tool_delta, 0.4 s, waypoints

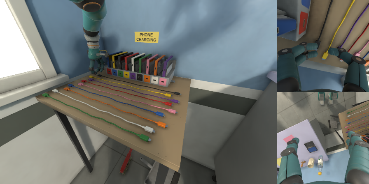R 245 -193 20, 0 100 0, -70 0 72, 126, tips 0 -75 146, 12 74 147, -12 74 147. L -253 225 604, -6 100 1, -17 0 -99, 25, tips 0 22 130, 12 -20 131, -12 -20 131. Base. Head 46 31. Camera 253, 0 52 86, 100 0 0

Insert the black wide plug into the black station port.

R500500500 L502498501500500500501t500500500i500500500m500500500 B500500500 E499500
